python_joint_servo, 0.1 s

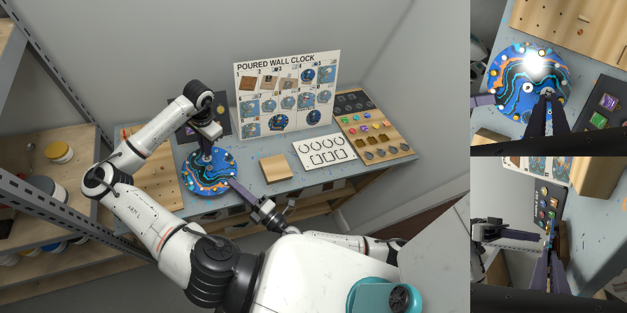R joints 48 0 -103 92 -55 -35 14, 336 309 42, 39 92 0, 0 0 -100, 6. L joints 52 76 -39 106 -94 105 3, 396 432 87, -1 -1 -100, 38 93 -1, 11. Torso joints 346. Base. Camera 23 207 744, 51 16 -85, 36 -93 4
right.servo_j([0.836, -0.004, -1.805, 1.613, -0.962, -0.609, 0.251])
right.gripper.move(0.006)
left.servo_j([0.900, 1.328, -0.679, 1.847, -1.642, 1.841, 0.055])
left.gripper.move(0.011)
torso.move(0.346)
base.move(0.000, 0.000, 0.000)

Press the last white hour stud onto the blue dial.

right.servo_j([0.835, -0.005, -1.805, 1.609, -0.966, -0.607, 0.253])
right.gripper.move(0.000)
left.servo_j([0.979, 1.182, -0.736, 1.757, -1.736, 1.878, 0.068])
left.gripper.move(0.000)
